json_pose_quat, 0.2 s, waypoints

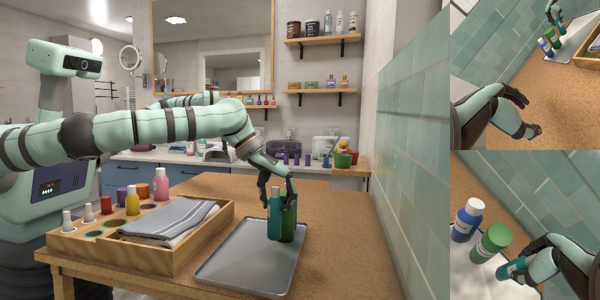R 751 -29 106, 0 -1 -100, 100 -3 0, 23, tips 13 19 104, 18 54 105, 4 55 105. L 534 349 154, 0 1 -100, -98 18 0, 42, tips 13 -12 105, 18 -66 106, 4 -67 105. Base. Camera 859 -653 307, -33 93 -14, 94 33 0
{"right": {"position": [0.751, -0.029, 0.106], "rotation": [0.003, 0.717, 0.697, -0.001], "gripper": 0.023, "thumb": [0.013, 0.019, 0.104], "index": [0.018, 0.054, 0.105], "middle": [0.004, 0.055, 0.105]}, "left": {"position": [0.534, 0.349, 0.154], "rotation": [0.004, -0.642, 0.767, 0.001], "gripper": 0.042, "thumb": [0.013, -0.012, 0.105], "index": [0.018, -0.066, 0.106], "middle": [0.004, -0.067, 0.105]}, "base": [0.000, 0.000, 0.000]}

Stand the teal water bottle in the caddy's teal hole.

{"right": {"position": [0.736, -0.031, 0.122], "rotation": [0.002, 0.717, 0.697, -0.002], "gripper": 0.008, "thumb": [0.015, 0.035, 0.100], "index": [0.017, 0.044, 0.102], "middle": [0.004, 0.051, 0.103]}, "left": {"position": [0.534, 0.349, 0.155], "thumb": [0.012, -0.012, 0.105], "middle": [0.003, -0.066, 0.105]}}
